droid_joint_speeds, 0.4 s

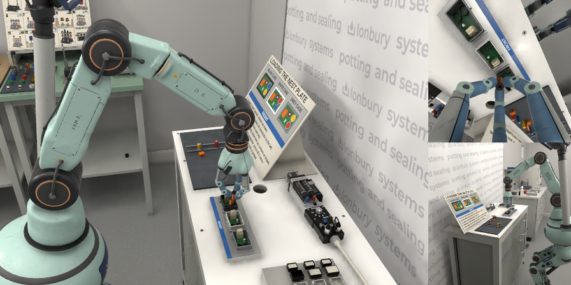R joints 2 11 108 1 52 -118, 423 -15 90, -1 1 -100, -42 91 1, 11, tips 0 -13 146, 12 6 146, -11 6 147. Torso joints 200. Base. Camera 185 -920 845, 17 83 -53, 98 -20 0

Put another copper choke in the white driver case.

[0.23, 0.10, 0.03, 0.05, -0.13, -0.26, 1.00, 0.000, 0.000, 0.000, 0.000, 0.000, 0.000, 0.000, 0.000, 0.000, 0.000, 0.000, 0.000, 0.000]
